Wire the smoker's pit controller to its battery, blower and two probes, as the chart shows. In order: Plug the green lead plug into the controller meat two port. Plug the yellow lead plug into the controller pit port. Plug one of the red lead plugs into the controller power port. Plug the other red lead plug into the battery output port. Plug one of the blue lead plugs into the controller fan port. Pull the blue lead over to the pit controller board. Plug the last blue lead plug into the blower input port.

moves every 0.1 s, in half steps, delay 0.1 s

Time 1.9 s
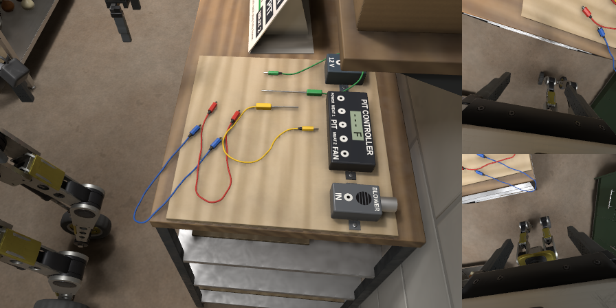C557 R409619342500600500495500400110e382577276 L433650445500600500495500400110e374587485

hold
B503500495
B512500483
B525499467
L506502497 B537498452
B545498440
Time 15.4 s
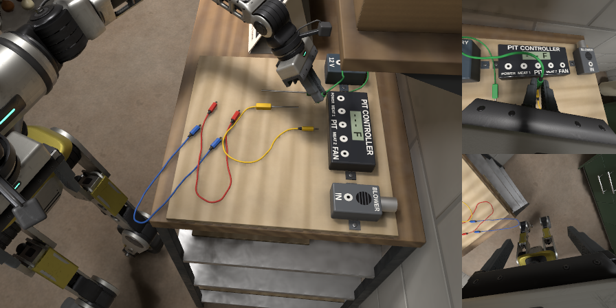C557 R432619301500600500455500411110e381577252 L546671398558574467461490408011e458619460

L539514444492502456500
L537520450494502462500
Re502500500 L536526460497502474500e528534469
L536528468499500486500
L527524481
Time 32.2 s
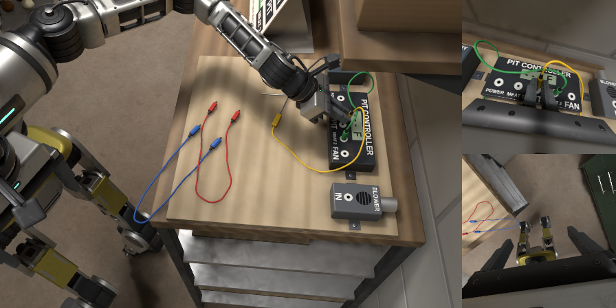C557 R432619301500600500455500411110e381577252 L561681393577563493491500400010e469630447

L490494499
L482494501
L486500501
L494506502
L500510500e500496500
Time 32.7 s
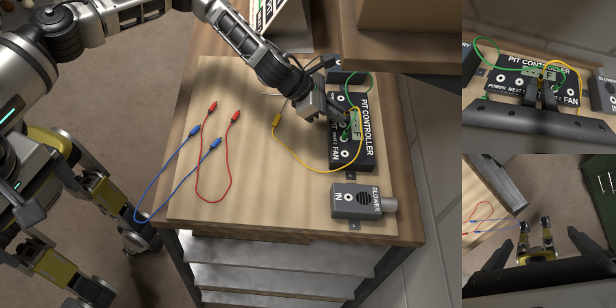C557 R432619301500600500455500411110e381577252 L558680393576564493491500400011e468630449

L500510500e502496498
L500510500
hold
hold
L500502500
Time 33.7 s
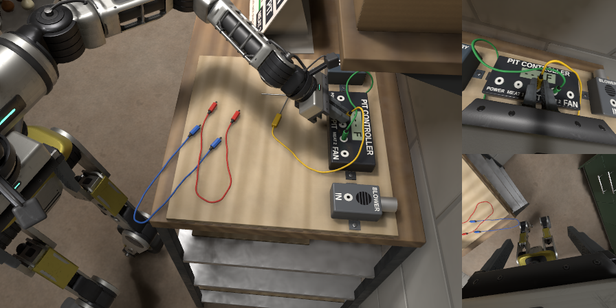C557 R432619301500600500455500411110e381577252 L560680393576564493491500400010e469629448

L500510502
L498512500
L500510500
hold
hold
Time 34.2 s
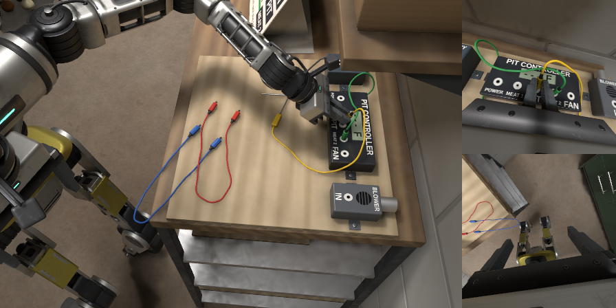C557 R432619301500600500455500411110e381577252 L561681393577563493491500400011e469630447

hold
L498508500500500498500
L498506500498500496500
L496504500499500490500
L496504500499500484500
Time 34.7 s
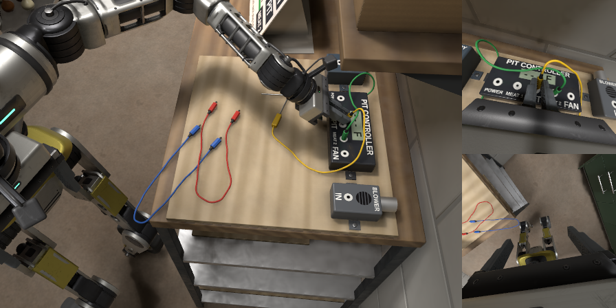C557 R432619301500600500455500411110e381577252 L561681393579561492491499400010e469630447

L494504502499500480500
L494506502497500482500
L496506502497500486500
L496508500499500490500
L496510500
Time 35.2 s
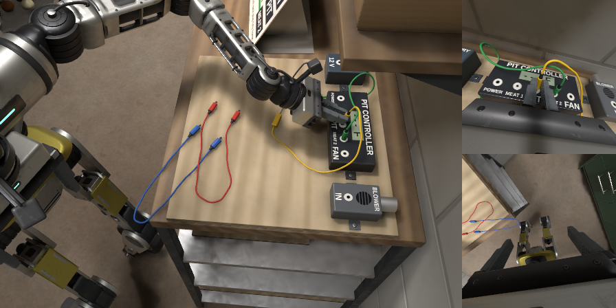C557 R432619301500600500455500411110e381577252 L560680393588546491491499400010e467633450

L496514500
hold
hold
L498504500
L500496500
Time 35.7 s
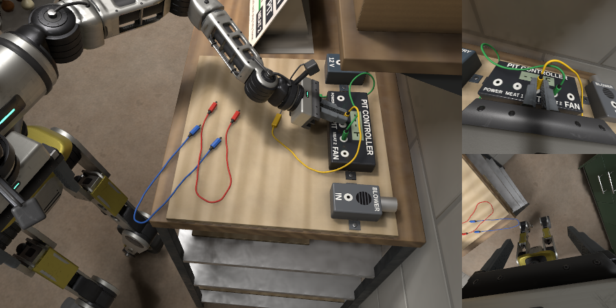C557 R432619301500600500455500411110e381577252 L559680393589544491491499400010e467634450

L502494500
L504494500
L504500500
L502504500
L500510500
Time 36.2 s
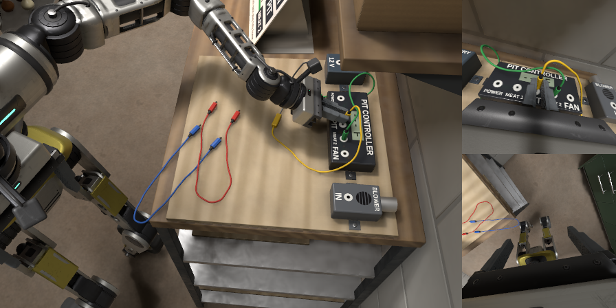C557 R432619301500600500455500411110e381577252 L560680393589545491491499400010e467633450

L500512500
L500510500
hold
hold
hold
L498512500500500498500
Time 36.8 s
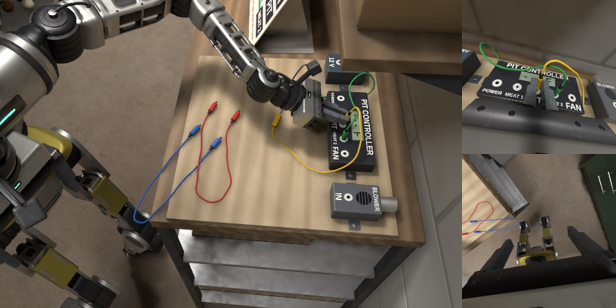C557 R432619301500600500455500411110e381577252 L560681393589545491491499400010e467634450

L498518500500500494500
L498526500
L498530500
L496536500
L496540500
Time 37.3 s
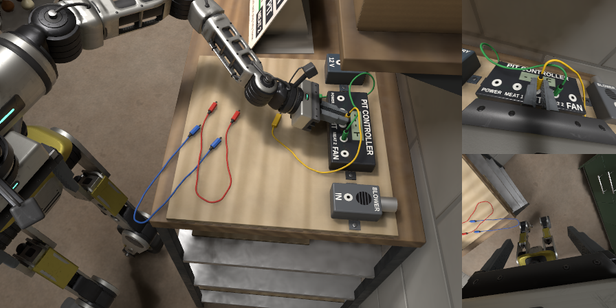C557 R432619301500600500455500411110e381577252 L560682393591540492491500400011e467636450

L498542500
L498540500
L498530500e504494496
L498520500
L498514500
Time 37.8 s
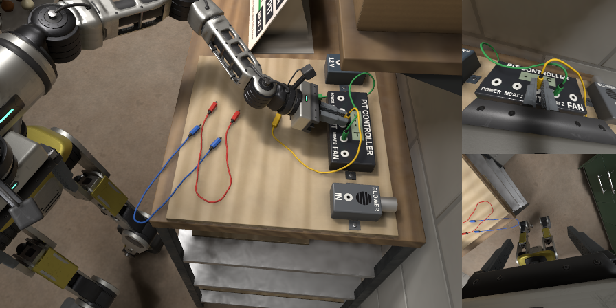C557 R432619301500600500455500411110e381577252 L560682393592538492491500400011e467636449

L498510500
hold
hold
L496504500500502500500
L492502500500502498500
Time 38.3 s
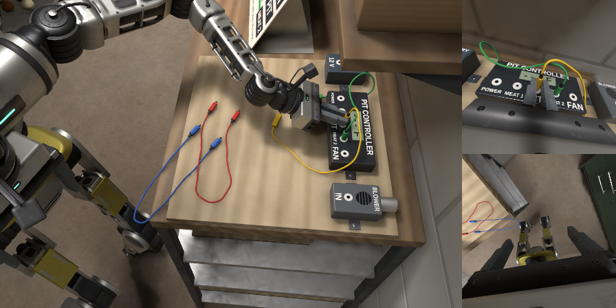C557 R432619301500600500455500411110e381577252 L560682393591541492491500400010e467635450

L492502502500500498500
L494504500
L498508500
L498514500
L498520500
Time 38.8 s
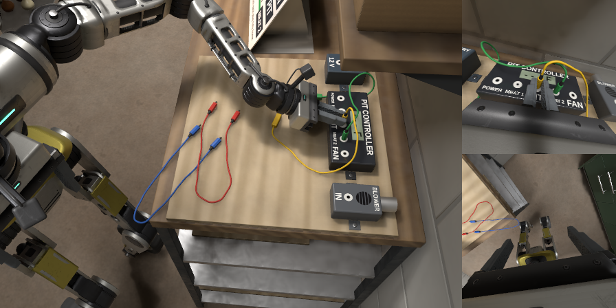C557 R432619301500600500455500411110e381577252 L559682393592539491491500400011e466635450

L498524500
L500530500
L500532500
L498530500
hold
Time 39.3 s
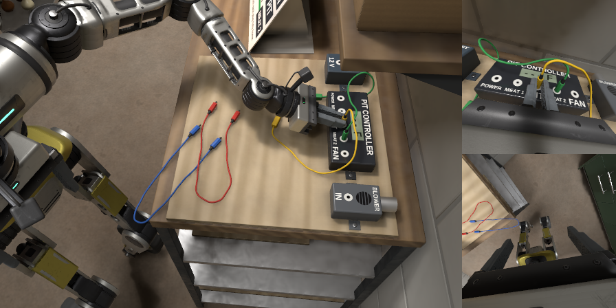C557 R432619301500600500455500411110e381577252 L559684393592537491491500400011e466637449

L498516500
L498506500
L500500500
L500496500
hold
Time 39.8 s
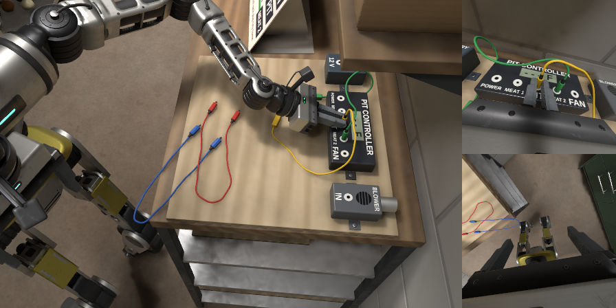C557 R432619301500600500455500411110e381577252 L559684393592539491491500400011e466636450

hold
L500496500498500500516
hold
hold
hold
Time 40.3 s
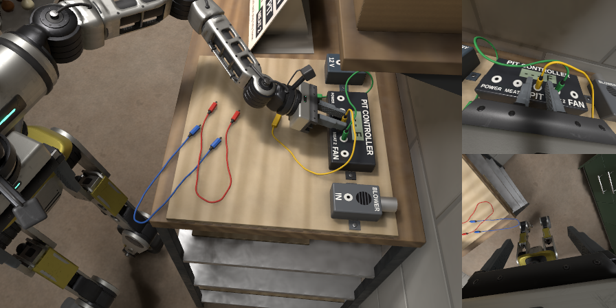C557 R432619301500600500455500411110e381577252 L559683393591540491491499400027e466636450

L496500502
L476490505
L454478508504500500500
L431470514516502503500
L417470518532506508508
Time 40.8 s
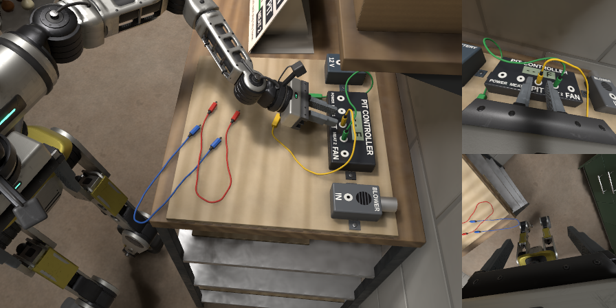C557 R432619301500600500455500411110e381577252 L552680394591540492490501400027e464634453

L417476520547510515500
L423480520559514519500
L425484520565516521500
L427488522565518523500
L429490522561520527500
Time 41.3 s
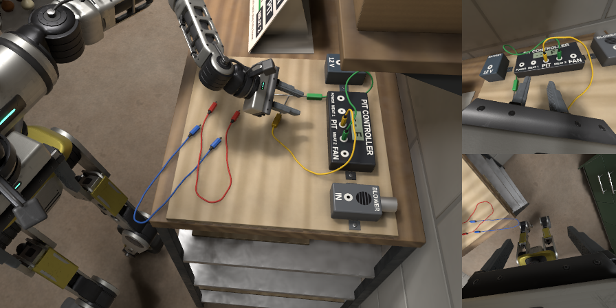C557 R432619301500600500455500411110e381577252 L531674399584554505476545414035e457629461

L429490520559522527500
L429490522557524529500e496486506
L427494524556524533500e498488504
L427496522554526535500e502492500
L429498522552530537500e502494498
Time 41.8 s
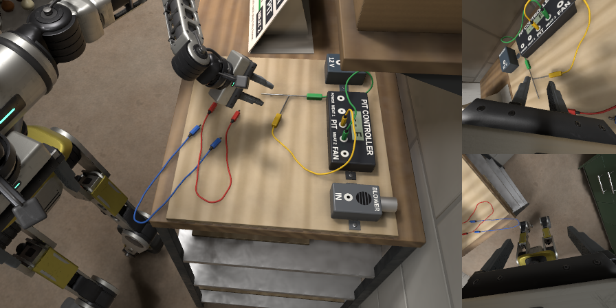C557 R432619301500600500455500411110e381577252 L511672405570569521445569454035e455626463

L431500522550532539500e502494498
L433502523550532541500e506496496
L435506523548534545500e508498492
L439510521546536548500e513498491
L445512517542536548500e515498489
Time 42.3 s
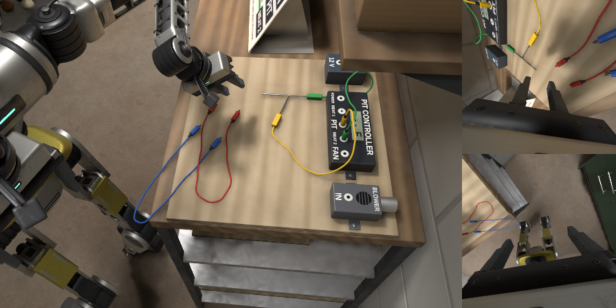C557 R432619301500600500455500411110e381577252 L493672411550579536415552504035e455624463

L451514515538536548500e517498489
L457518516532534548500e513498489
L463522514528530544500
L469528510518522533500
L478532507511514521500
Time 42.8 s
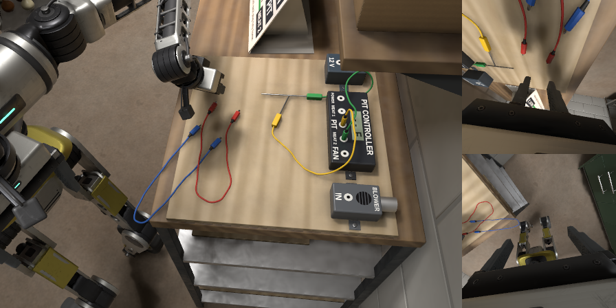C557 R432619301500600500455500411110e381577252 L481677415529583548410507542035e458624460

L488524503
L496514502502502502500
L500506500
hold
hold
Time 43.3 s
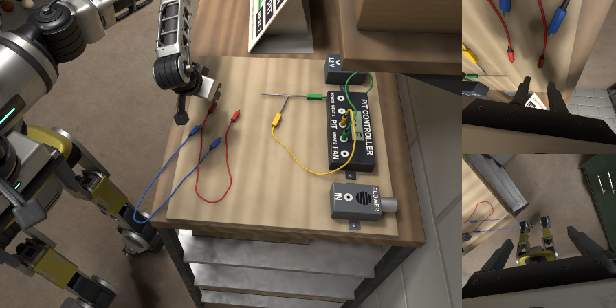C557 R432619301500600500455500411110e381577252 L479682416526583550411500546035e459625460

L500516498500498500492
L500534496
L502548496
L502550496
L500542496498500500500
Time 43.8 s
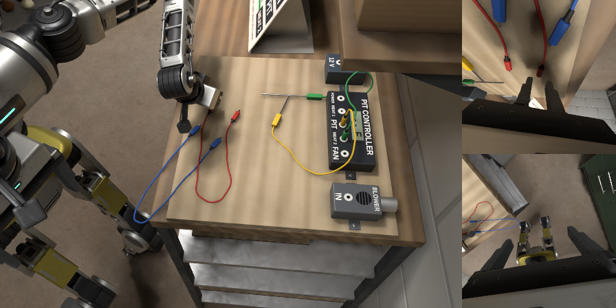C557 R432619301500600500455500411110e381577252 L480689415525583550411500545027e460627458

L500530498
L500518500
L500510500
L500506500
hold
hold
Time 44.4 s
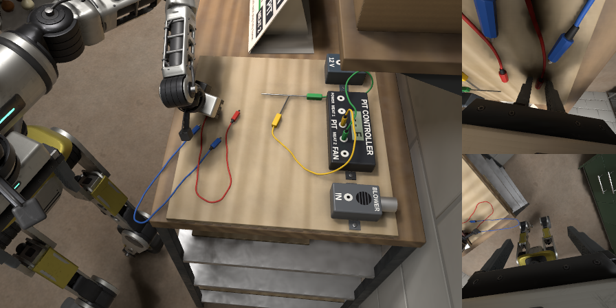C557 R432619301500600500455500411110e381577252 L480695415526583550411500545027e462629457

L500504500500500500473
hold
hold
hold
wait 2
L506478500498498500500
